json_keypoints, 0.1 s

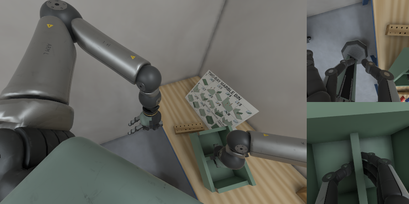R 426 -214 117, 36 -15 -92, -81 -54 -23, 11, tips 0 -15 144, 23 13 147, 0 14 147, -23 14 147. L 352 155 259, 0 1 -100, 50 -86 -1, 16, tips 0 18 145, 23 -103 129, 0 -16 147, -23 -102 129. Base. Camera 126 32 775, 57 28 -77, 43 -90 0
{"right": {"points": [382.5, -195.4, 227.7, 438.3, -205.2, 120.8, 412.9, -222.1, 113.7], "thumb": [0.0, -15.4, 143.8], "index": [23.0, 13.2, 146.8], "middle": [0.0, 13.6, 147.3], "ring": [-23.0, 14.1, 147.3]}, "left": {"points": [352.2, 154.1, 379.5, 360.8, 139.1, 259.4, 342.6, 170.3, 259.6], "thumb": [0.0, 18.1, 145.3], "index": [23.0, -102.6, 128.8], "middle": [0.0, -15.7, 146.6], "ring": [-23.0, -102.5, 129.4]}, "base": [0.0, 0.0, 0.000]}

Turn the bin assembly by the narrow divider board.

{"right": {"points": [390.4, -186.3, 212.0, 433.3, -207.5, 101.5, 418.2, -220.8, 100.0], "thumb": [0.0, 17.6, 123.0], "index": [23.0, -7.4, 137.5], "middle": [0.0, -8.4, 137.5], "ring": [-23.0, -8.0, 137.4]}, "left": {"points": [351.7, 154.4, 378.7, 360.3, 139.4, 258.6, 342.2, 170.5, 258.8], "thumb": [0.0, 18.3, 145.5], "index": [23.0, -102.3, 129.6], "middle": [0.0, -15.3, 146.6], "ring": [-23.0, -101.9, 129.5]}}
